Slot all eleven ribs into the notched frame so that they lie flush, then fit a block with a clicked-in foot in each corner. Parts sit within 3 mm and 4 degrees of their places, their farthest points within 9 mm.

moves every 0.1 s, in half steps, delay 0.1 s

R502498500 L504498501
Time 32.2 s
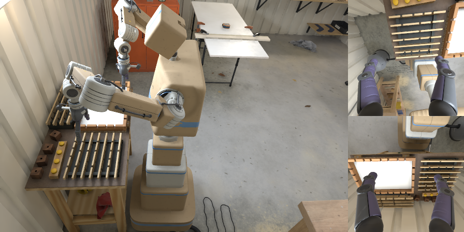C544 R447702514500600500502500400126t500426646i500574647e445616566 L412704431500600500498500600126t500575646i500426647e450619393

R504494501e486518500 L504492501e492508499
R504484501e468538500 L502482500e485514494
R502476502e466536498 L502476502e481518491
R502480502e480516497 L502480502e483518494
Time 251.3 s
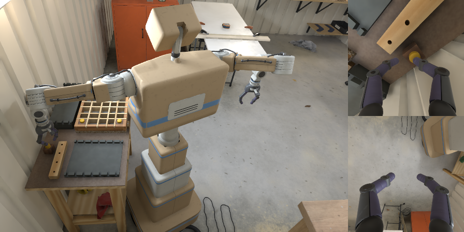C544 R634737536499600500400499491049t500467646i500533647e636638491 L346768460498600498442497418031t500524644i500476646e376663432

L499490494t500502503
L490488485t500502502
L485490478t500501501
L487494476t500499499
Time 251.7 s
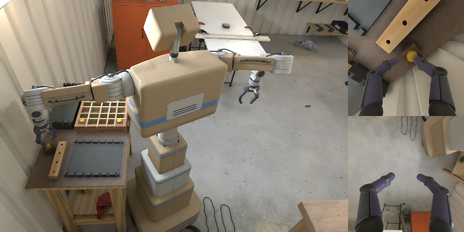C544 R633736537500600500400500491049t500467646i500533647e636638491 L345766459500600499442499419033t500526647i500476646e376662430

L490508481
L495524491
L500526498
hold
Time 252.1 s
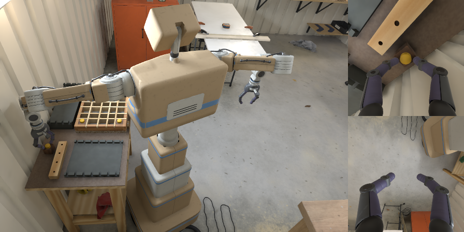C544 R633736536500600500400500491049t500467646i500533647e636638491 L343769456500600500442500419032t500524646i500476646e376663430

L502500500
L502498500
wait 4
L502498498
hold
hold
hold
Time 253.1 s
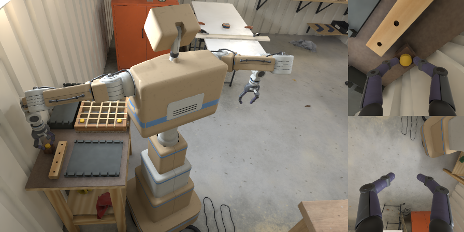C544 R633736537500600500400500491049t500467646i500533647e636638491 L343770455500600500442500418032t500525646i500476646e376664431

Lt500501500
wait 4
Lt500495500i500504500
L500498500
Lt500495500i500504500
Lt500495500i500499500
Lt500495500i500499500
Lt500496499i500506499
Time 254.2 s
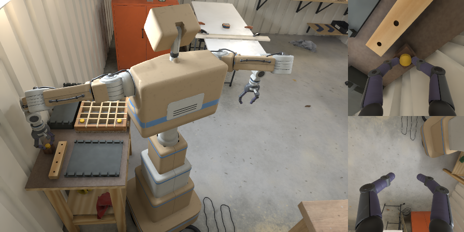C544 R633736537500600500400500491049t500467646i500533647e636638491 L343770455500600500442500418025t500519646i500477647e376664431

Lt500493497i500515495
Lt500489495i500522492
hold
Lt500488495
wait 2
L502492500
L502482500
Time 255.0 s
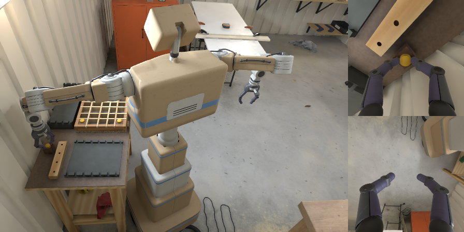C544 R633736537500600500400500491049t500467646i500533647e636638491 L343770456500600500442500419021t500518646i500480646e376664431

L500462500
L500440498
L502426500
L502428498
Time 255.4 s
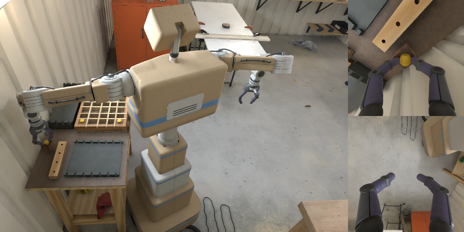C544 R633736537500600500400500491049t500467646i500533647e636638491 L343761455500600500442500418021t500518646i500480646e376661427

L502440498
L500460500
L500476502
hold
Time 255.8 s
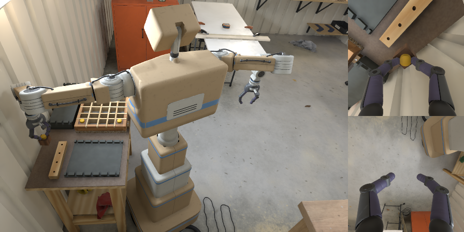C544 R633736536500600500400500491049t500467646i500533647e636638491 L343750456500600500442500419021t500518646i500480646e377657423

hold
hold
B502499500
B509496500
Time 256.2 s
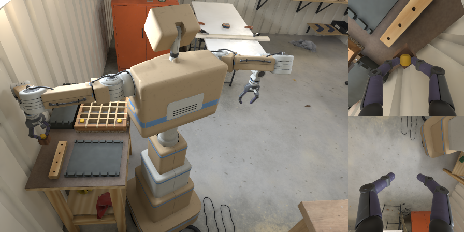C544 R633736537500600500400500491049t500467646i500533647e636638491 L343750456500600500442500419021t500518646i500480646e377657423

B518491500
L501496506 B528487500
B537483500
B544479500
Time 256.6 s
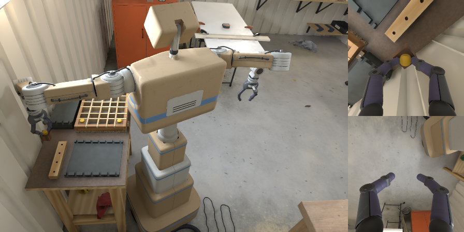C544 R632736546500600501400500491049t500467646i500533647e636638499 L342750465500600500442500418021t500518646i500480646e377657430

B548477501
B550477501
B550477501
B545479500
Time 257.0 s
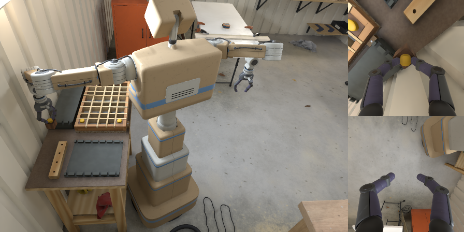C544 R630736569500600500400500490049t500467646i500533647e634638521 L341750488500600500442500418021t500518646i500480646e375657452

B540482500
B533485500
B522489500
B512494500
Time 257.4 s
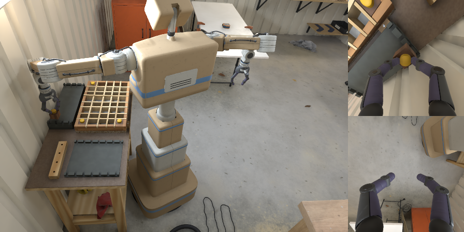C544 R629736587500600500400500490049t500467646i500533647e632638540 L339750506500600499442500418021t500518646i500480646e374657471

hold
hold
hold
hold
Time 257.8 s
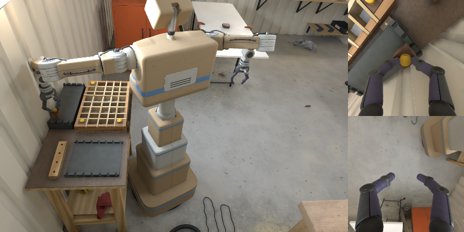C544 R629736588500600501400500490049t500467646i500533647e632638543 L339750507500600500442500418021t500518646i500480646e374657474

hold
hold
hold
hold
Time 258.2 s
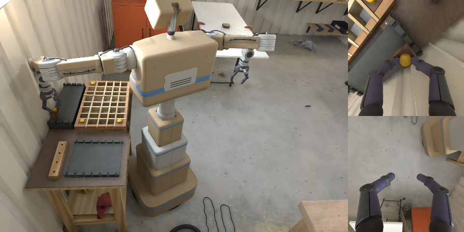C544 R628736589500600500400500490049t500467646i500533647e632638543 L339750507500600500442500418021t500518646i500480646e373657474

L509496507
L520496521
L537498541
L551498557
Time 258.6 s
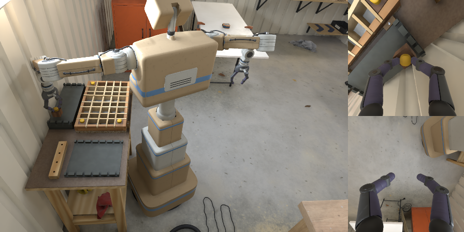C544 R628736589500600500400500490049t500467646i500533647e632638543 L342750510500600500442500418021t500518646i500480646e373657474

L562496568500498500500
L569496575
L573498578
L571498576500498498500
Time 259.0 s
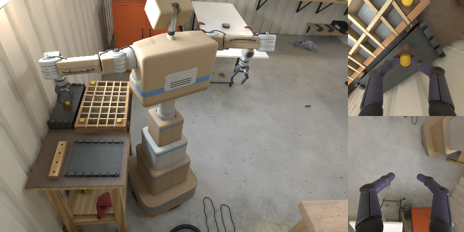C544 R629736589500600500400500490049t500467646i500533647e632638543 L355750525499600500443499418021t500518646i500480646e372658479

L569496577
L571496578e491500569
L573498578
L571498578
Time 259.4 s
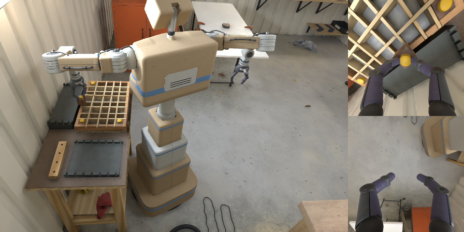C544 R628736589500600500400500490049t500467646i500533647e632638543 L371750542500600499444499417021t500518646i500480646e370659492

L569498575500498498500e505502585
L571496576e510486594
L569496575502498500500e516484593
L569498575e523496588
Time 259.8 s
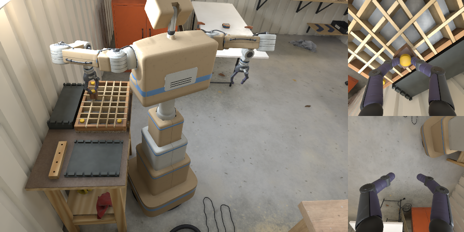C544 R629736589500600500400500490049t500467646i500533647e632638543 L386750559500600499444499417021t500518646i500480646e371658511

L569496575e531500591
L573498576e540494596
L571498576500498498500e547492591
L571496578
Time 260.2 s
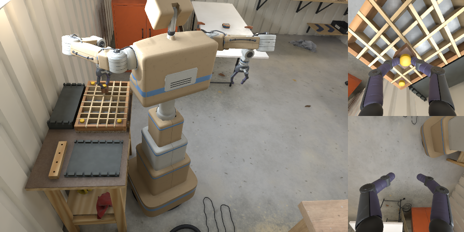C544 R629736589500600500400500490049t500467646i500533647e632638543 L401750575500600499445499416021t500518646i500480646e378657531

L569496575502498500500
L569498575
L567498573e571494574
L564498569e576486570
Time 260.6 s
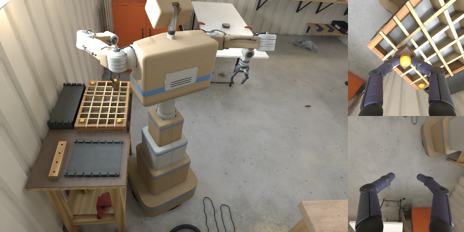C544 R629737589500600500400500490049t500467646i500533647e632638543 L418750594500600500446500416021t500518646i500480646e395657552

L551504557
L539512541
L520518519
L503516504502498500500
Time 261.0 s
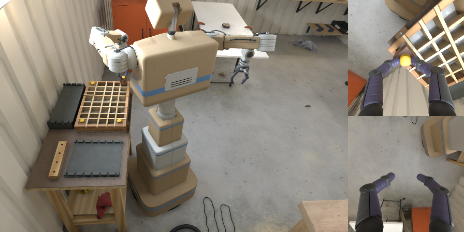C544 R629737589500600500400500490049t500467646i500533647e632638543 L427752603500600500446500416021t500518646i500480646e405657560

L498510498
hold
hold
hold
hold
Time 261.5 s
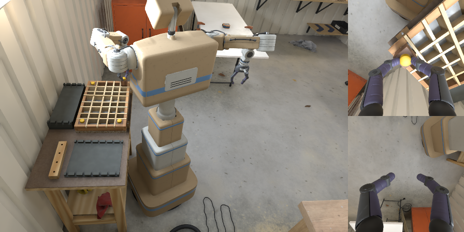C544 R629736589500600500400500490049t500467646i500533647e632638543 L427754604500600500447500415021t500518646i500480646e406659561

hold
L497498494
hold
hold
hold
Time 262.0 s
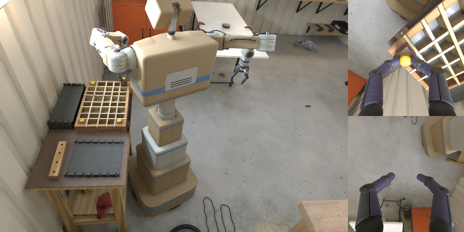C544 R629736589500600500400500490049t500467646i500533647e632638543 L426754603500600500447500415021t500518646i500480646e406659560

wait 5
L501498496502502500500
L501502494504504502500
L501506494
L499510496
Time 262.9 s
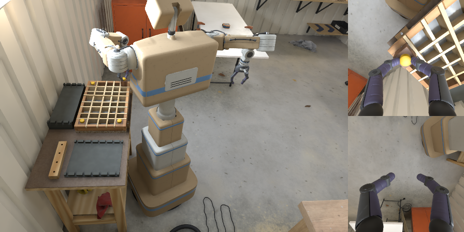C544 R629736589500600500400500490049t500467646i500533647e632638543 L426755603499600502445501416021t500518646i500480646e405659560

L498518498
L498524498
L500528498
L500526498
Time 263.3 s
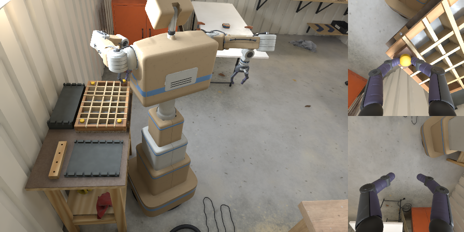C544 R629736589500600500400500490049t500467646i500533647e632638543 L426760603499600502446501416021t500518646i500480646e406662560

L501524496
L499520496
L499514496
L498506498
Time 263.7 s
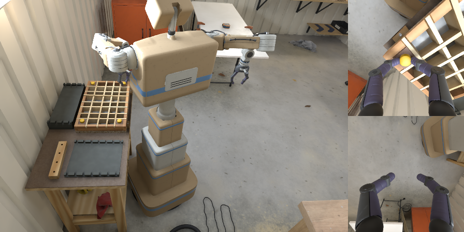C544 R629736589500600500400500490049t500467646i500533647e632638543 L426765603499600502446501416021t500518646i500480646e408667560

hold
L501498496
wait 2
Lt500494498i500510497
L501496496t500500501i500501500
L501494496t500502500i500498500
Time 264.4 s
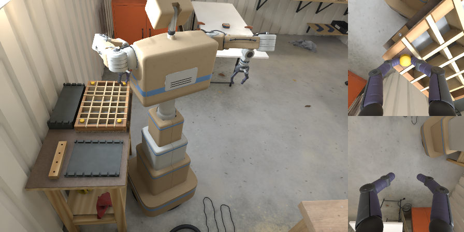C544 R629736589500600500400500490049t500467646i500533647e632638543 L426766603499600502446501416021t500518646i500480646e408667560

L500492498t500504500i500496500
L498486498t500512499i500490500
L499476496t500523500i500478500
L499454492i500482500
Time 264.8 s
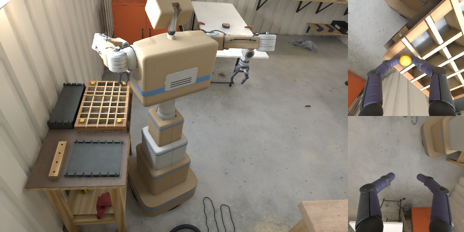C544 R629736589500600500400500490049t500467646i500533647e632638543 L426764603499600502445501416032t500524646i500475646e408666560

L502432482
L507424461e466448483
L510426439e461438477
L512432425496500498500e463440471
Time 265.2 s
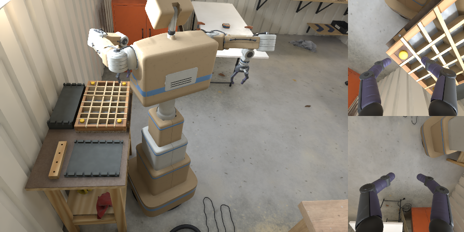C544 R629736589500600500400500490049t500467646i500533647e632638543 L427752599498600502446501416068t500543646i500458646e402658558

L513436419e466438469
L513438419e476438471
L512440425496500499500e478442471
L511448433e487454476
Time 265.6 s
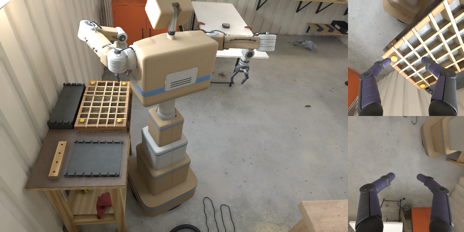C544 R629736589500600500400500490049t500467646i500533647e632638543 L430738584499600502445501416069t500543646i500458646e394644551

L507458446e491454479
L505470460496500498500e500464486
L503482474
L502492486
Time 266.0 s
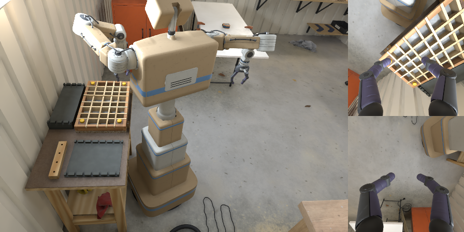C544 R629736589500600500400500490049t500467646i500533647e632638543 L431729572500600500445500416069t500543646i500458646e392634546

hold
hold
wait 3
L498498498
hold
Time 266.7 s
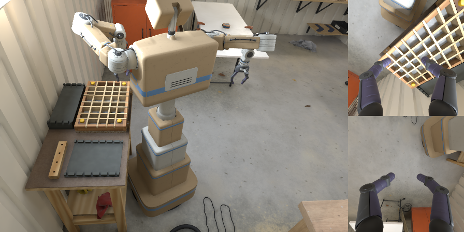C544 R629736589500600500400500490049t500467646i500533647e632638543 L432729571500600499445500416069t500543646i500458646e391634546

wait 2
L488502496500508500500t500499500i500501500
L472510494500516500500t500495500i500507500
L446522493500530500500t500499500i500501500
L423532490502542500500
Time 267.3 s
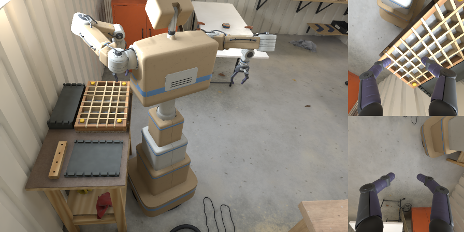C544 R629737589500600500400500490049t500467646i500533647e632638543 L429730571500600499441499419066t500542646i500459646e390635544

L407540488502552500500t500501500i500498500
L403542487500556500500
L401542489500558500500e471516456
L401544487502556502500e475518458
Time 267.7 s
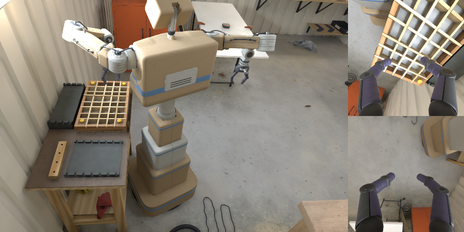C544 R629736589500600500400500490049t500467646i500533647e632638543 L410738569501600499416500445066t500542646i500459646e381641534

L405550490502554502500e475538460
L413558489502550502500e480548469
L439562490500536502500e488552486
Re502498502 L465560493500522502500e496548498
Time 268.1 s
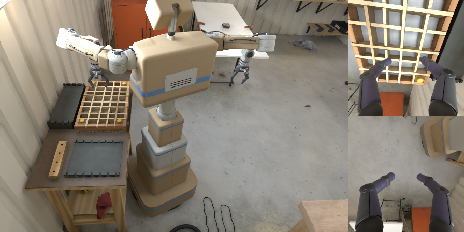C544 R629736589500600500400500490049t500467646i500533647e632639543 L390750568500600499402500482066t500542646i500459646e376648526

L486546498502510500500
L498528500
L502512498
hold
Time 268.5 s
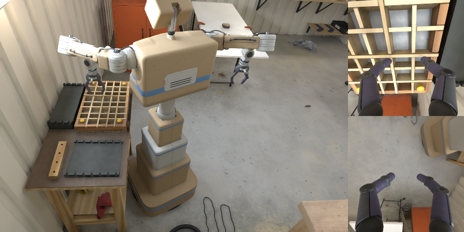C544 R629736589500600500400500490049t500467646i500533647e632638543 L385760567500600499400500492066t500542646i500459646e376656526

L500498498
hold
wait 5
L502498498
hold
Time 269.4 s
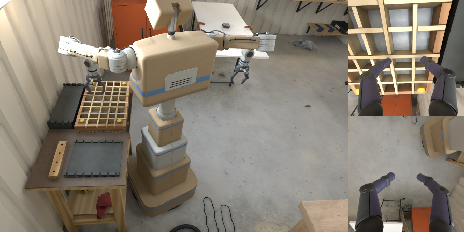C544 R629736589500600500400500490049t500467646i500533647e632638543 L385761567500600500400500492066t500542646i500459646e376656526

L500498498
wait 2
L500504498
L500508498
L500510498
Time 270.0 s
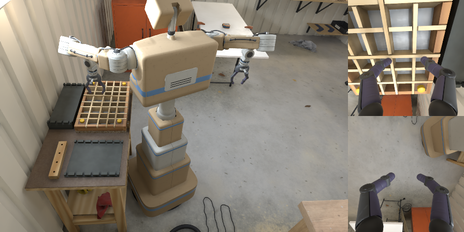C544 R629736589500600500400500490049t500467646i500533647e632638543 L386761567500600500400500492066t500542646i500459646e376657526

L500510498
L500510498e500516498
L498510498e500518498
L498512498e502516502
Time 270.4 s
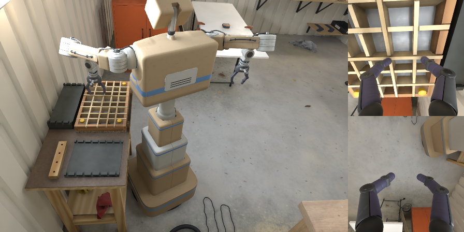C544 R629736589500600500400500490049t500467646i500533647e632638543 L386764567500600500400500492066t500542646i500459646e376659527

L500514498e502514500
L500514498
L501514496
L500516498i500499501
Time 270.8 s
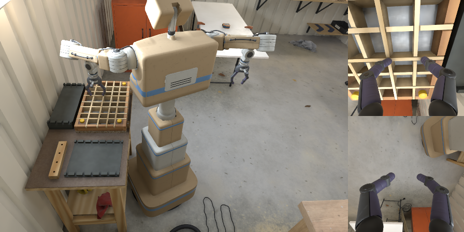C544 R629736589500600500400500490049t500467646i500533647e632638543 L386766567500600500400500492065t500542646i500460646e376661527

hold
Li500498502
Li500497502
L498514498t500500501i500495503
L498504498i500494503
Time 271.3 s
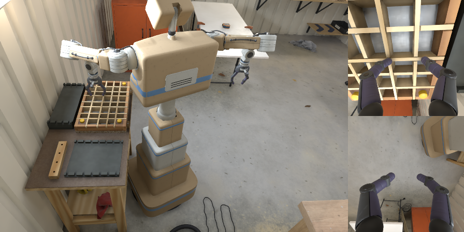C544 R629737589500600500400500490049t500467646i500533647e632638543 L386766567500600500400500492066t500543646i500460645e376662527

L498496498t500501501
L498488498i500493501
L501478496t500501500i500494501
L503456494i500500499
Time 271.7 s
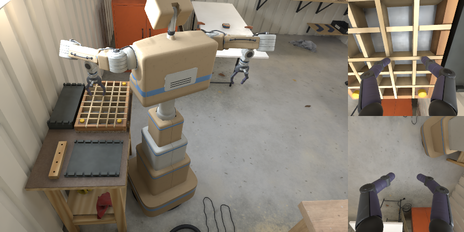C544 R628736589500600500400500490049t500467646i500533647e632638543 L385764567500600500400500492072t500543647i500455648e376661526

L507434491i500502499
L517422480i500503499
L526420467
L534424458e492456467
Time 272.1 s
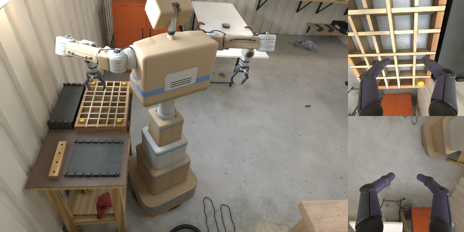C544 R629736589500600500400500490049t500467646i500533647e632638543 L389749563500600500400500492071t500544647i500457647e373652520

L534430456e496454471
L531440462e497466475
L524452469
L515470478
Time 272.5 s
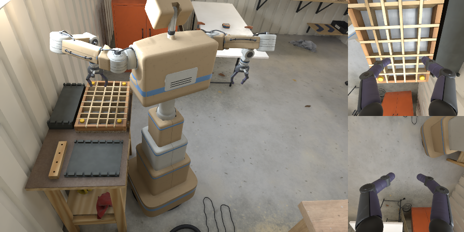C544 R629736589500600500400500490049t500467646i500533647e632638543 L395737556500600500400500492071t500544647i500457647e372645515

L510478487e504482499
L507490493
L502496496
hold
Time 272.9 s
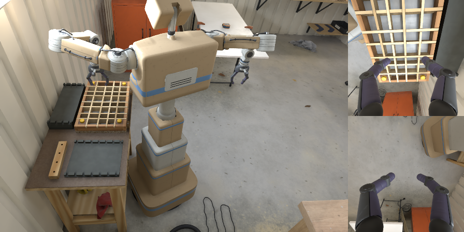C544 R629736589500600500400500490049t500467646i500533647e632638543 L397734554500600500400500492071t500544647i500457647e372642513

hold
hold
hold
hold
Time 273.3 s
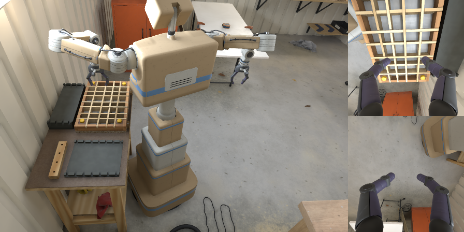C544 R629736589500600500400500490049t500467646i500533647e632638543 L397734554500600500400500492071t500544647i500457647e372642513

hold
hold
